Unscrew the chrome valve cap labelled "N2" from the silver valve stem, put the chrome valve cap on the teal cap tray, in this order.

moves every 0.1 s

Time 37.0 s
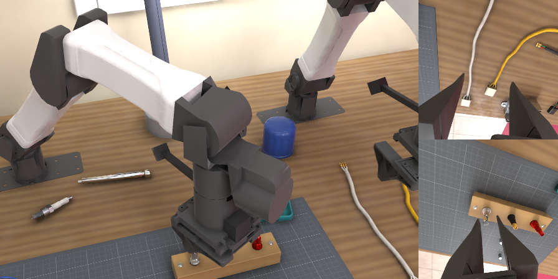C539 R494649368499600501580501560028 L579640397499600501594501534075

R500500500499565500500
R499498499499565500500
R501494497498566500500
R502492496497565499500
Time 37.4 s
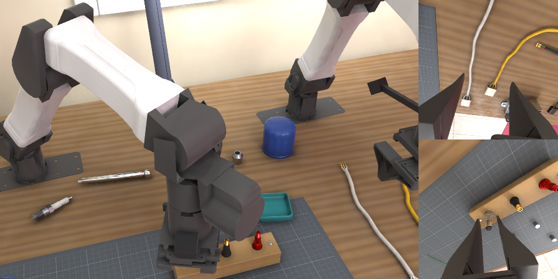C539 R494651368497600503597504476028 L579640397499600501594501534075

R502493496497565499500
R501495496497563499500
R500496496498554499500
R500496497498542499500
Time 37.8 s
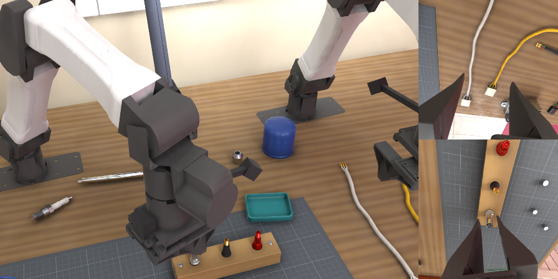C539 R494650367498600502552503415028 L579640397499600501594501534075

R500496498498525499500
R500496498499512499500
R501496499499505499500
R501496500499502499472
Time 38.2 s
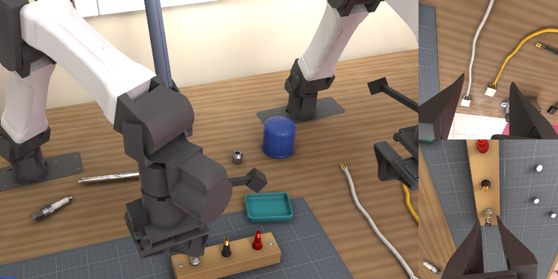C539 R494650367498600502537503407027 L579640397499600501594501534075

hold
hold
hold
R501496500499495499500
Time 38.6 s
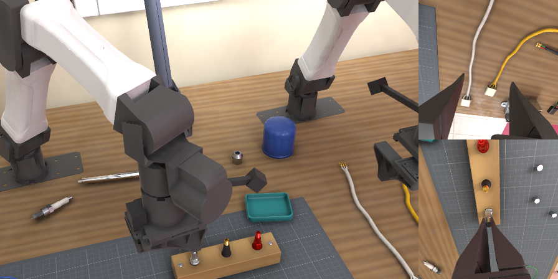C539 R494650367498600502537503407009 L579640397499600501594501534075

R501499500500474499500
R501501501501452499500
R501501502502439499500
R501500502502437499500
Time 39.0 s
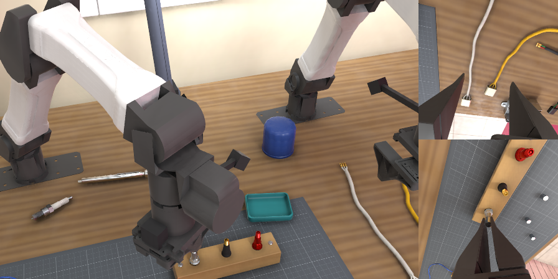C539 R494650367498600502585503448009 L579640397499600501594501534075

R499500500502438499500
R499500499502438499500
R499499498502437499500
R499499498501437499500
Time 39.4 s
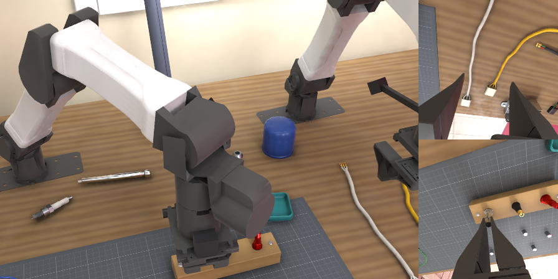C539 R493650368497600503595502530009 L579640397499600501594501534075

R498500498501438499500
R499499497501438498500
R499497497500437498500
R499495496499437498500
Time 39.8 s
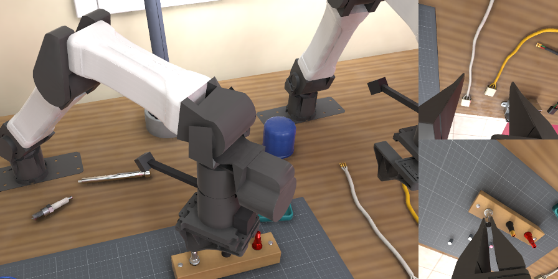C539 R493650367498600502541499591009 L579640397499600501594501534075

R499495496499437498500
R499495497500438498500
R499495496500437498500
R500495496499437498500
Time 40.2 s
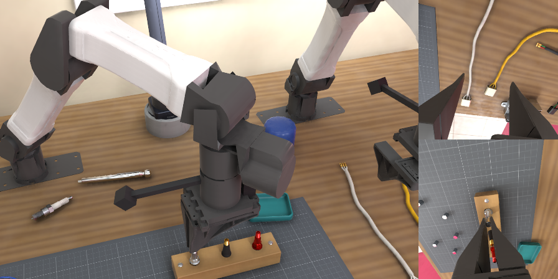C539 R492650367498600502458497591009 L579640397499600501594501534075

R500495496499438498500
R500495496499437498500
R500495496499438498500
R500495497499443498500
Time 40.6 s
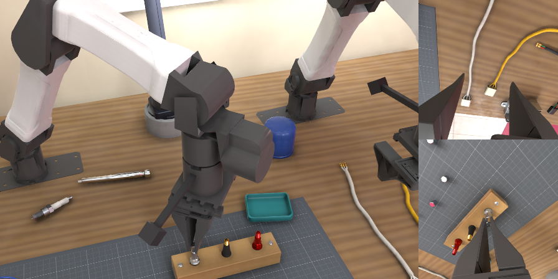C539 R492650366498600502404497529009 L579640397499600501594501534075

R501495499499464498500
R500494499499485499500
R500494499
hold
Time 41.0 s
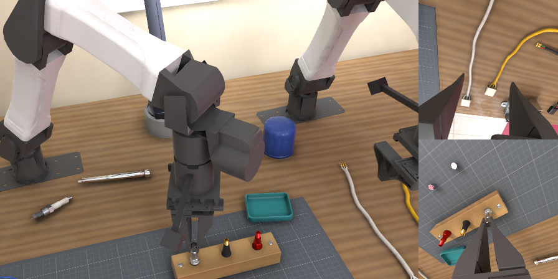C539 R493650366497600502400497508009 L579640397499600501594501534075

R500494498499499498519
hold
R500494499
hold
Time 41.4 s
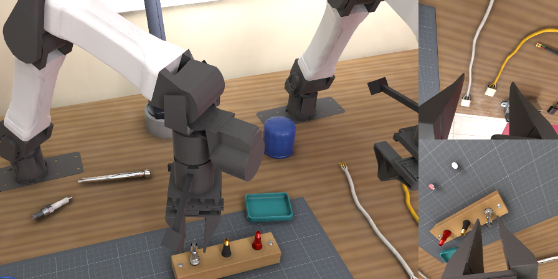C539 R493650366498600502400498507028 L579640397499600501594501534075

R499495499499505499500
R499496500499527500500
R499497500499550501500
R501499499499562501500
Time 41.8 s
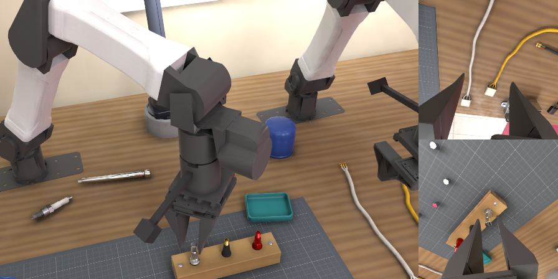C539 R492648365499600501413498550028 L579640397499600501594501534075

R501503502499565502500
R500505504500564503500
R501505504500564502500
R500504502500566502500
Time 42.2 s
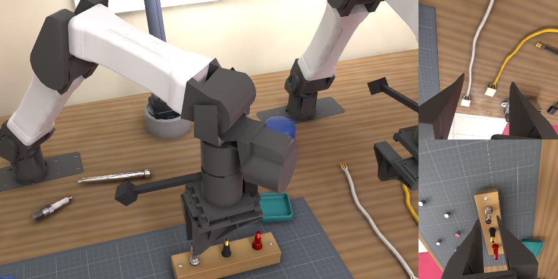C539 R493649367498600501483498598028 L579640397499600501594501534075

R499503500499566502500
R500503500499565502500
R502503501500565502500
R502502501500565501500
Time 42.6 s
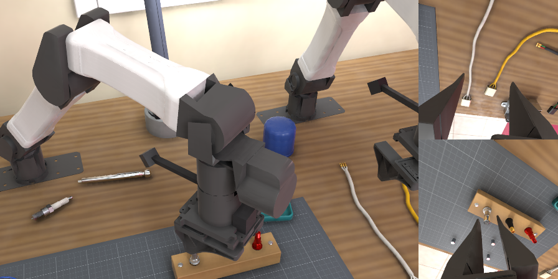C539 R493649367499600501565500576028 L579640397499600501594501534075

R502500500499564500500
R501499500499566501500
R501496500499566500500
R502493498498566499500
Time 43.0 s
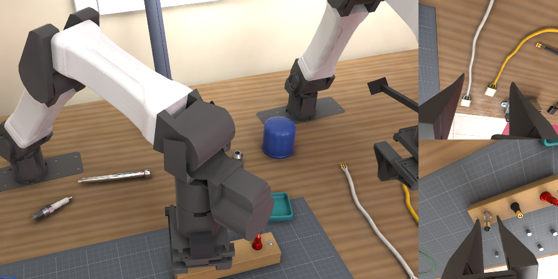C539 R494651368497600503600503497028 L579640397499600501594501534075

R502492496497564499500
R502493496497564499500
R500495497498563499500
R500496497498554500500
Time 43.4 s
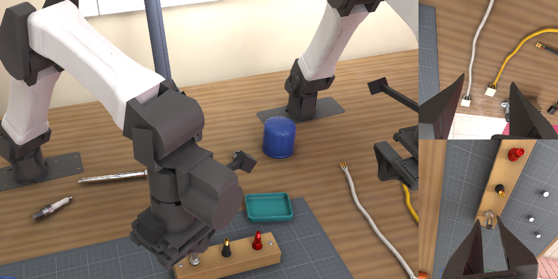C539 R495650368498600502564503423028 L579640397499600501594501534075

R500496497498541500500
R500496498498525499500
R500496499499512499500
R501496500
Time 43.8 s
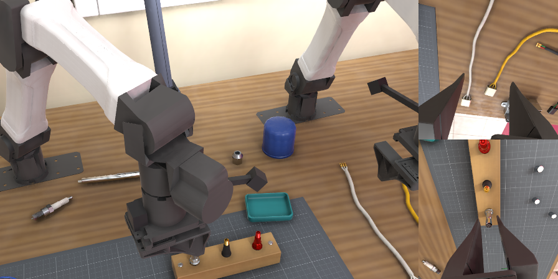C539 R494650367498600502538503407028 L579640397499600501594501534075

R501495500499502498472
hold
hold
R501496502499500499500
R501496501499495499500
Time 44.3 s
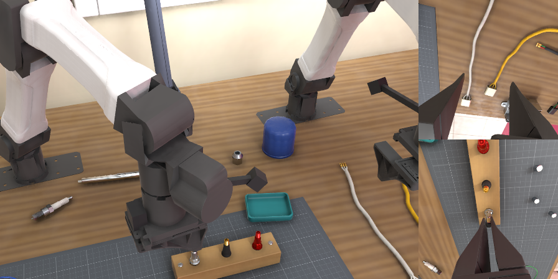C539 R494650367498600502537503407009 L579640397499600501594501534075

R501498500500474499500
R501500501501452499500
R502500502502440499500
R501500502503437499500
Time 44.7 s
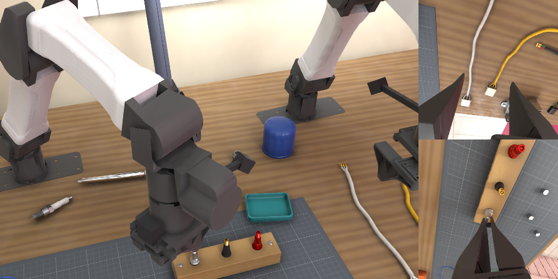C539 R494650367497600501579503438009 L579640397499600501594501534075

R500500500503437498500
R499500500502437498500
R499500499501438498500
R499500498501438499500
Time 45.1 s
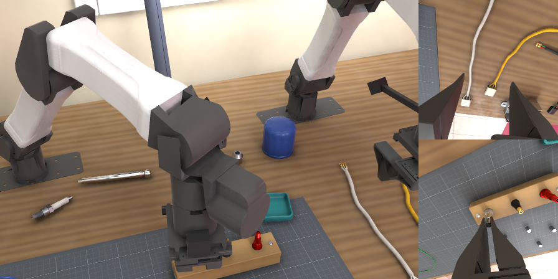C539 R493650368498600503598502519009 L579640397499600501594501534075

R499500497501438499500
R499499497501437498500
R499497496500437498500
R499496496499438497500
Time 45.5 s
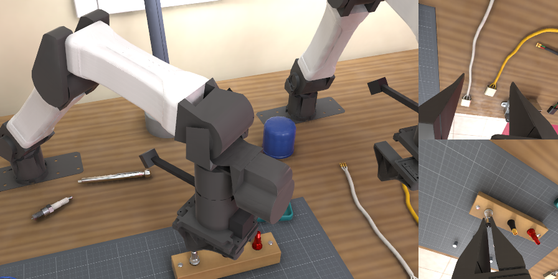C539 R493649368498600502550499586009 L579640397499600501594501534075

R499496496500438498500
R499496496500437498500
R499496496499437498500
R499496496499437497500
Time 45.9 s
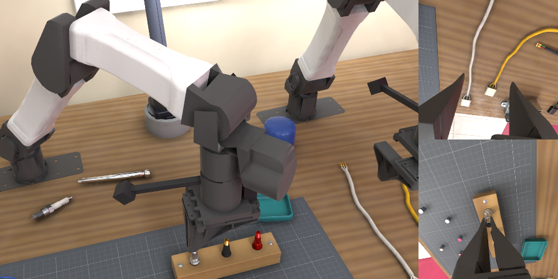C539 R492649367498600502468497595009 L579640397499600501594501534075

R500496497500438498500
R500495497500437499500
R500495497499437498500
R500495497499443498500
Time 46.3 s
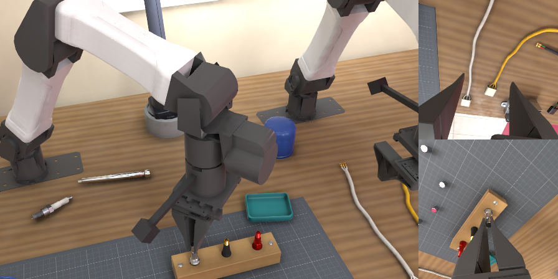C539 R492650366498600502408497539009 L579640397499600501594501534075

R500494500499463498500
R500494500
R499494500499497499500
hold
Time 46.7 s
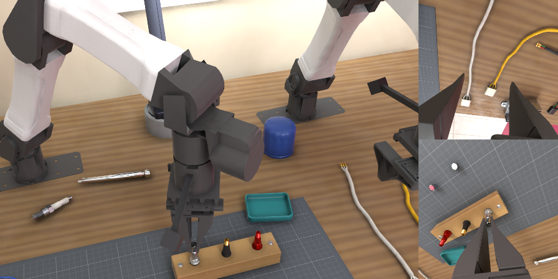C539 R492650366498600502400498508009 L579640397499600501594501534075

R499494500499499499519
hold
hold
hold
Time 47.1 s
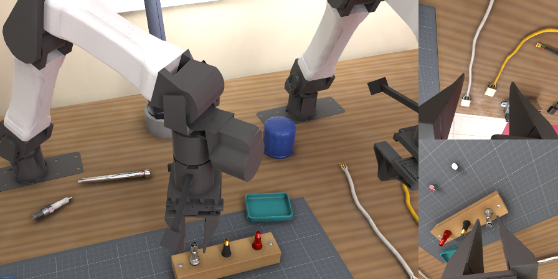C539 R493650366498600502400498508028 L579640397499600501594501534075

R499494499499505499500
R498496500499526500500
R499497499499549501500
R501499499498563502500
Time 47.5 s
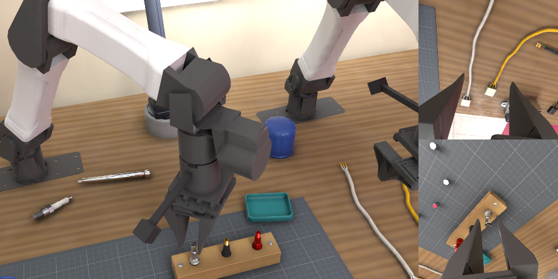C539 R492648365499600501413498550028 L579640397499600501594501534075

R500503501499565502500
R499505504500564503500
R500505505500564503500
R501504502499565502500
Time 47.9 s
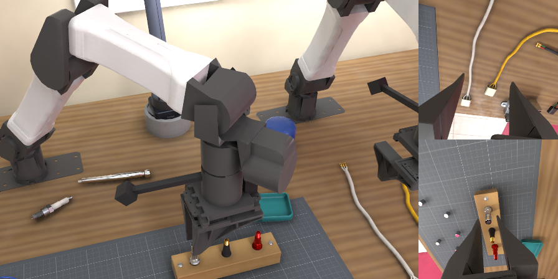C539 R492649367498600501482498598028 L579640397499600501594501534075

R500503500499566502500
R500503500499566502500
R500503500499565502500
R501501500499565501500
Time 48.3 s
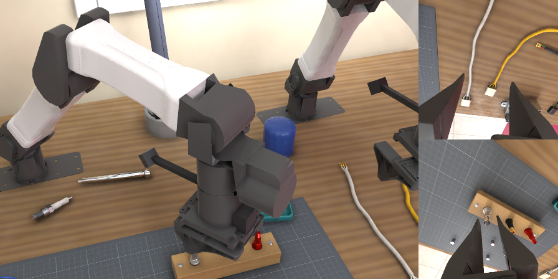C539 R493649367498600501566500576028 L579640397499600501594501534075

R502499499499565500500
R501499500499564501500
R500498500499566501500
R501494498497565500500
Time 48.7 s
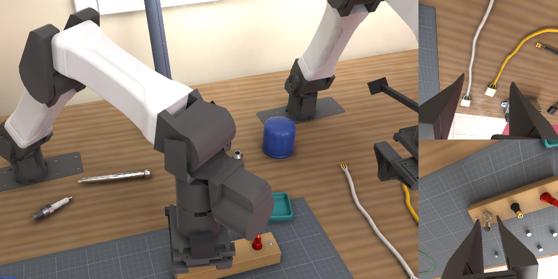C539 R494651368497600503600503498028 L579640397499600501594501534075

R501492496496565499500
R501492495496566499500
R500494495497563499500
R500496495498553500500
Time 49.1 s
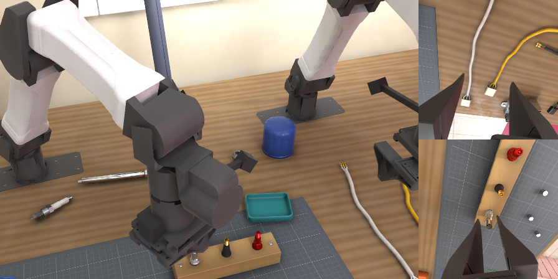C539 R495649367498600502564503423028 L579640397499600501594501534075

R499496496498540500500
R499496497498525499500
R499496498498512499500
R500496498498505499500
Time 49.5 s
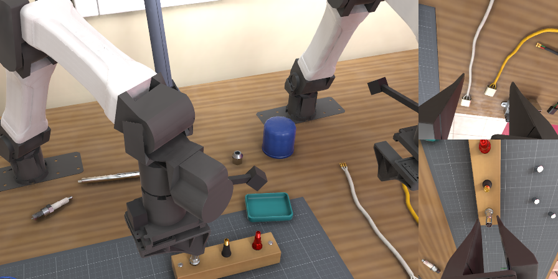C539 R494650367498600502538503408028 L579640397499600501594501534075

R501495498498502499472
hold
R501495499
hold
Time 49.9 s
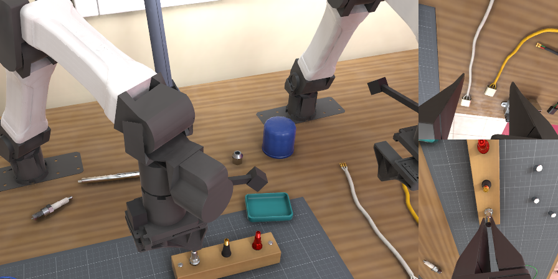C539 R494650367498600502537503407009 L579640397499600501594501534075

R501496499499495499500
R500499499500475499500
R501501500501452499500
R501501501502440499500
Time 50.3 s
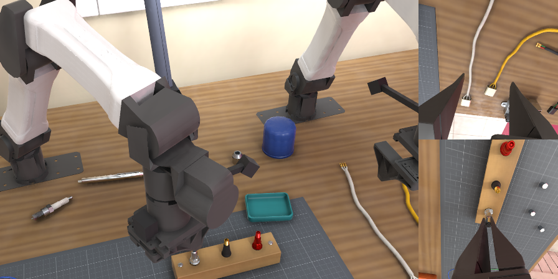C539 R494650367498600502572503431009 L579640397499600501594501534075

R501500502502436499500
R499500500501438499500
R499500499501437499500
R500500498501438499500
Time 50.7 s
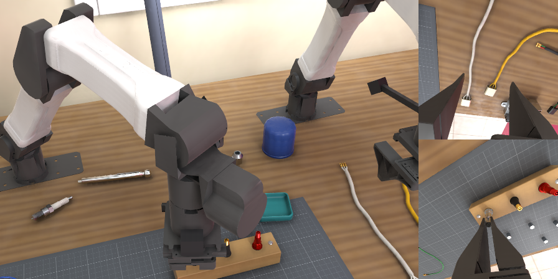C539 R494649368497600502600502509009 L579640397499600501594501534075

R500500497501438499500
R499500497501438499500
R500500496501437498500
R500498496500438498500
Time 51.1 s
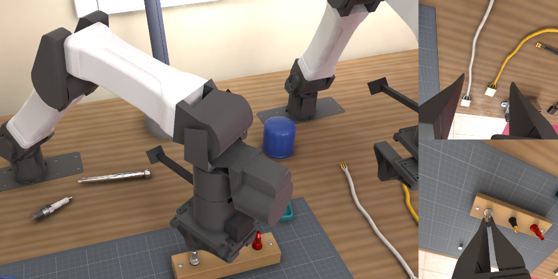C539 R493649368497600503560499580009 L579640397499600501594501534075

R500497495499437497500
R500496495499437498500
R499496495499437498500
R500496496499437498500
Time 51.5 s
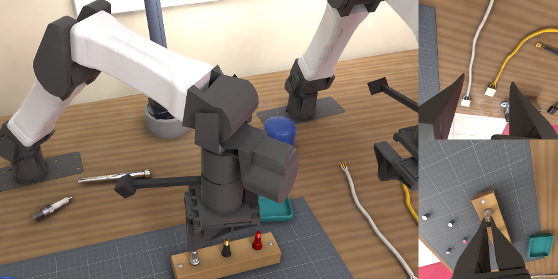C539 R492649367498600502479497598009 L579640397499600501594501534075

R500496496499436498500
R500496496499437498500
R501495497500438498500
R500495497500438498500
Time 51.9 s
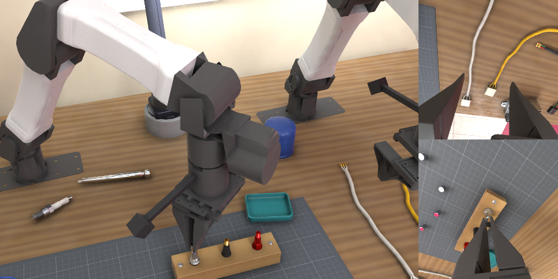C539 R492649366498600502412497548009 L579640397499600501594501534075

R499495497499444498500
R500495499499464498500
R499494499499485499500
R499494500
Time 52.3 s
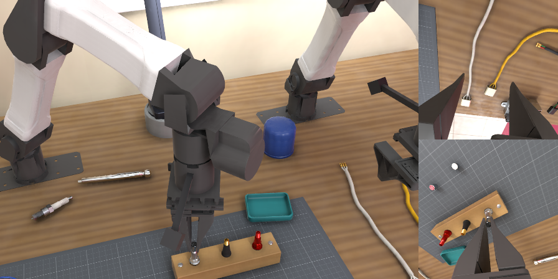C539 R493649365497600501400497508009 L579640397499600501594501534075

hold
R498494499499500499519
hold
hold
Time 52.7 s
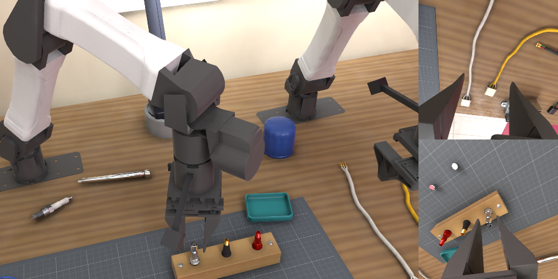C539 R492650365497600501400497508028 L579640397499600501594501534075

R499494499
R499495499499505499500
R499496501499526500500
R499498500499550501500
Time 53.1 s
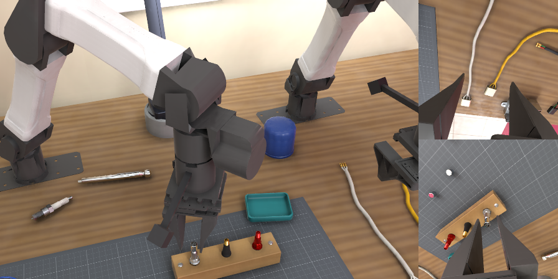C539 R492649366498600501405498530028 L579640397499600501594501534075

R501501500499562501500
R500505502499565502500
R499505504500565502500
R501504505500564502500
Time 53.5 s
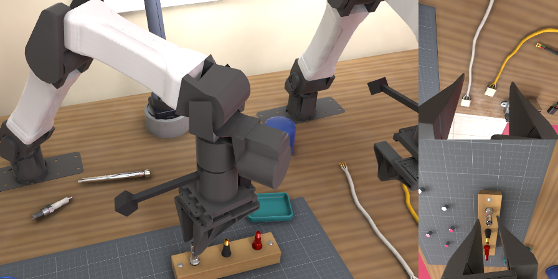C539 R492649366498600501462498593028 L579640397499600501594501534075

R501503502500565502500
R501503501500565502500
R501503501500566502500
R502503502500565502500
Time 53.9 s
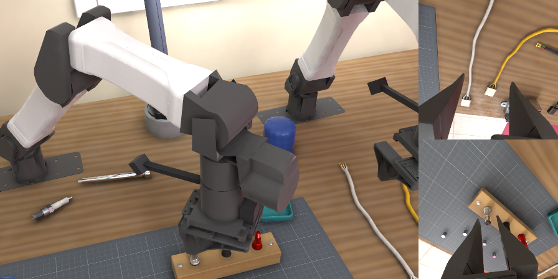C539 R493649367498600501547500588028 L579640397499600501594501534075

R502502501499564501500
R502500501499565500500
R501500501499565500500
R500496500499566500500
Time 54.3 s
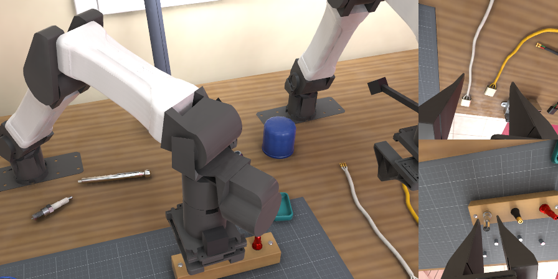C539 R494651368497600503598503519028 L579640397499600501594501534075

R501492497498565499500
R501491496497564499500
R502493496497565499500
R502495497498562499500
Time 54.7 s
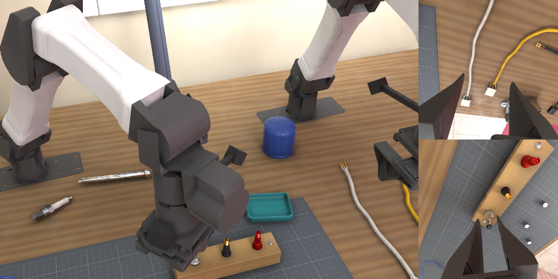C539 R494650368498600502578503437028 L579640397499600501594501534075

R501496497498554499500
R501496497498541499500
R500495498499525499500
R501495499499511499500
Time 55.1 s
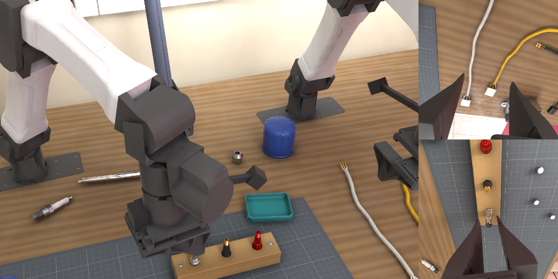C539 R494650367498600502539503408028 L579640397499600501594501534075

R501495500499504498500
R500495501499502498472
hold
hold
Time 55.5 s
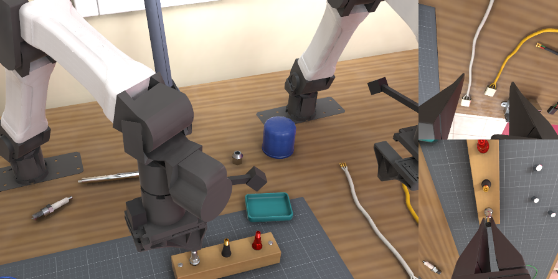C539 R494650367498600502537502407009 L579640397499600501594501534075

hold
R501496501500495499500
R501498501501474499500
R502500503502452499500
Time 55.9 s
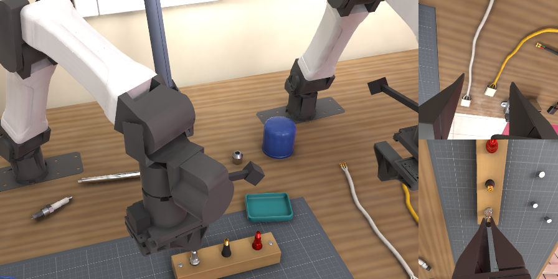C539 R494650367498600502556503417009 L579640397499600501594501534075

R502500503502439499500
R502500503502437498500
R500499501503436498500
R499499500502437499500
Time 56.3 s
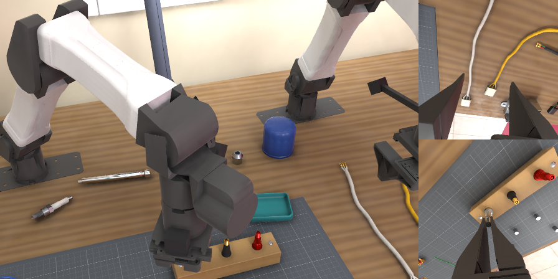C539 R494650368498600503599502487009 L579640397499600501594501534075

R499499499501437499500
R499499499501437499500
R499499498501438499500
R500499498501437498500
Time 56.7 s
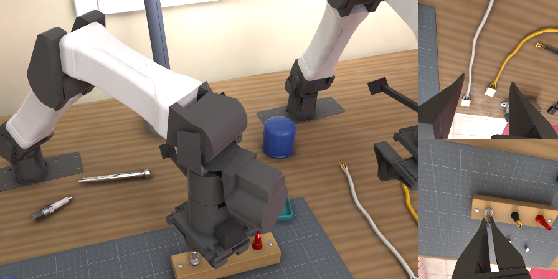C539 R493649368498600502575500566009 L579640397499600501594501534075

R500497497501436498500
R499496497500437498500
R500496496500438498500
R499496497500438497500
